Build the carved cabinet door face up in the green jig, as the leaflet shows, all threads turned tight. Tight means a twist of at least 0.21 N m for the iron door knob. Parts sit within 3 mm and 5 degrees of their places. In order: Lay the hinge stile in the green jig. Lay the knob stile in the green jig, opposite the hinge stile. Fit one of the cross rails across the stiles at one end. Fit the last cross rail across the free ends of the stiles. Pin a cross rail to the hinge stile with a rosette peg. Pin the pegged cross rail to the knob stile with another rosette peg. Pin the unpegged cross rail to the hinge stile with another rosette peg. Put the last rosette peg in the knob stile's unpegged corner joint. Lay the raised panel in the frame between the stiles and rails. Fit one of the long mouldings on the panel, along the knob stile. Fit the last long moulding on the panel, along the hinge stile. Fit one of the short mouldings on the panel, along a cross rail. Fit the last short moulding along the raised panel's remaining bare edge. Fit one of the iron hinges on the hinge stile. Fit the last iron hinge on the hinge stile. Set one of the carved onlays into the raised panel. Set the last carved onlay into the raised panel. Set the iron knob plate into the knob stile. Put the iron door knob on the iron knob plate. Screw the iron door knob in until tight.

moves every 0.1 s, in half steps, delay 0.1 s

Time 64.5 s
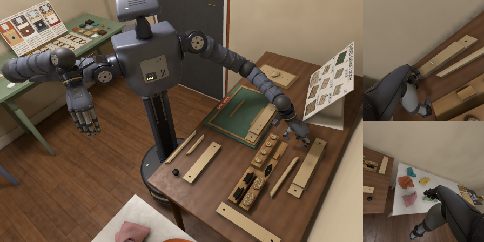C547 R403651405500600500537500407096t515488623i521606624m504606625r487607622l472604602e322625455 L609748433500600500421500561037t515489613i516417614m506457574r490460566l479461559e562703520

L535502404
L525508428
L515512456
L507512480
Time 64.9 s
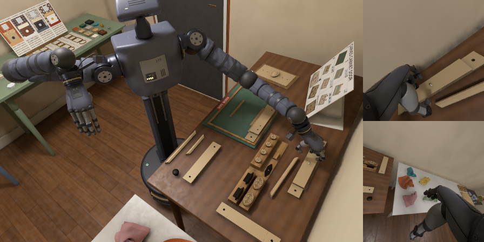C547 R403651405500600500537500407096t515488623i521606624m504606625r487607622l472604602e322625455 L616749415500600500421500561036t515489613i516417614m506457574r490460566l479461559e559700501

L502506493498502501500
hold
hold
hold
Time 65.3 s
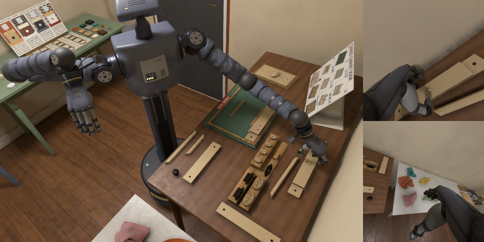C547 R403650405500600500537500407096t515488623i521606624m504606625r487607622l472604602e322625455 L616750414499600500421500562037t515489613i516417614m506457574r490460566l479461559e558699499

Le508492503
L500500500e516482507
Le519476510
Le518476508
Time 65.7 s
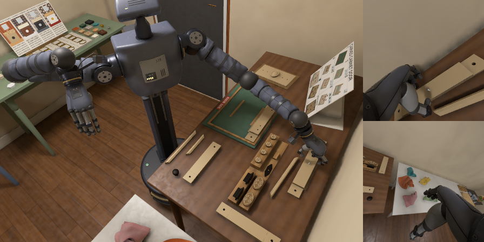C547 R403651405500600500537500407096t515488623i521606624m504606625r487607622l472604602e322625455 L616750414500600500421500562036t515489613i516417614m506457574r490460566l479461559e561696501

Le518476508
Le517474506
Le515476505
hold
